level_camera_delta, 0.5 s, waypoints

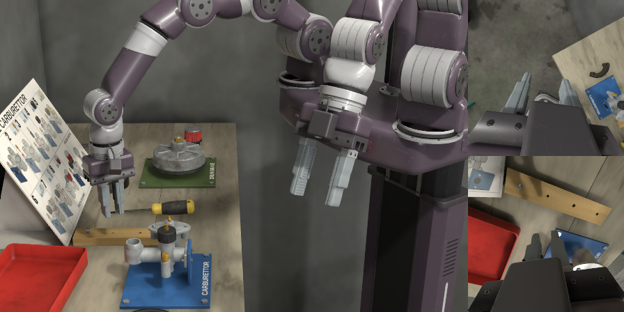R -253 655 1282, 2 100 0, 86 -2 51, 19. L 119 430 894, -26 91 -33, -79 0 61, 49. Base. Camera 1583, 0 39 92, 100 0 0

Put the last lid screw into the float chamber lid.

R432525538499392500503 L500500500 B500500500
